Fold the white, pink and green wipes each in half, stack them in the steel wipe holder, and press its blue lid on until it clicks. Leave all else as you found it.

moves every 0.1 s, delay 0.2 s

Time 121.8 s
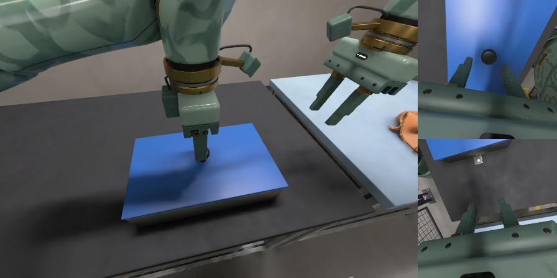C548 R554551315483598497481500598040e620522278 L488553299499600501519501402055e420516287

L475478494
hold
hold
hold
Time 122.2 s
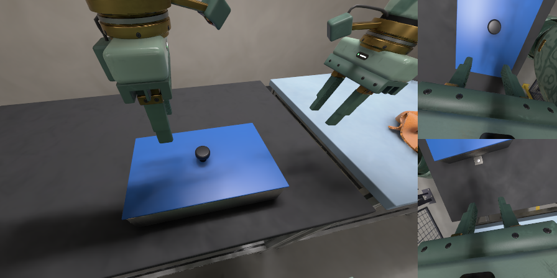C548 R554550315483598497481500598040e620522278 L477540297500600501519501402055e410507281

hold
hold
hold
hold
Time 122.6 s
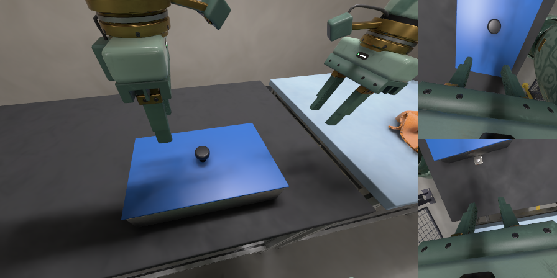C548 R554551315483598497481500598040e620522278 L477540297500600501519501402055e409506281

hold
hold
hold
hold
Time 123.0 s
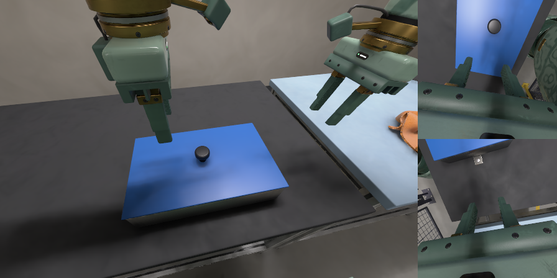C548 R554551315483598497481500598040e620522278 L477540297499600500519501402055e409506281

hold
hold
hold
hold
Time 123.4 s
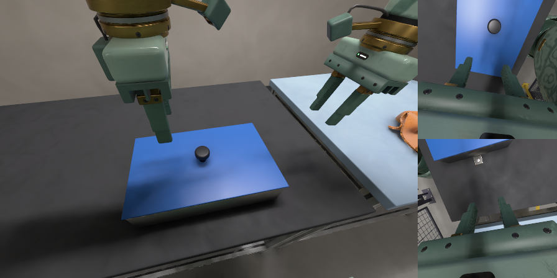C548 R554551315483598497481500598040e620522278 L477540297499600500519501402055e409506281

done
